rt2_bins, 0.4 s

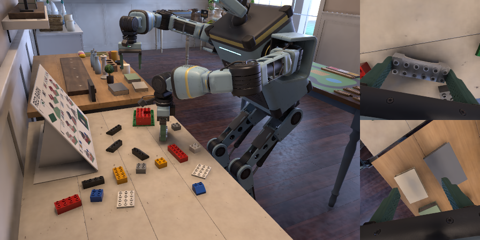R 559 -304 178, 1 0 -100, 95 -32 0, 77. L 563 140 26, 0 -1 -100, -41 -91 0, 94. Base. Camera 936 1053 561, -39 -81 -44, -90 43 3

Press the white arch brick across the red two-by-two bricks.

0 128 128 128 128 128 128 75 130 106 173 129 130 130 59 128 128 128
